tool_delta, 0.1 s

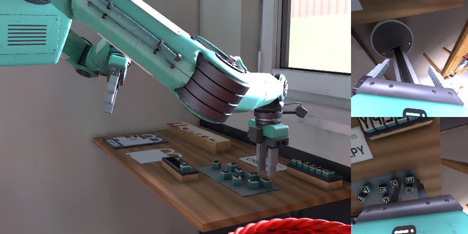R 230 341 1051, 1 100 1, 40 1 -92, 34. L -181 185 1141, -21 89 -40, 16 -37 -92, 110. Camera 393, 0 19 98, 100 1 0

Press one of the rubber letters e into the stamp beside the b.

R500499518500500500500 L500500500
